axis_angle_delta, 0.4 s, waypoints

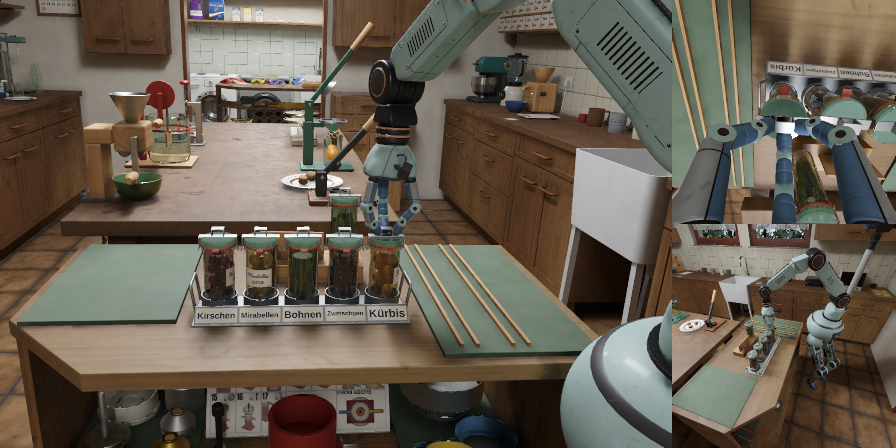R -206 -524 155, 7 2 -100, 24 -97 0, 11, tips 0 -19 145, 15 11 146, -3 2 145. Base. Camera 646 -57 465, -79 -53 -30, -57 82 3

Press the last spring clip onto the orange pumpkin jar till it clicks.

position: -0.1 -0.1 0.2; rotation: -0.99 -0.13 0.03 0.8; gripper: 1.6; thumb: 0.0 -0.3 -0.1; index: 0.3 0.2 0.0; middle: -0.3 0.2 0.0
base: 0.0 0.0 0.0
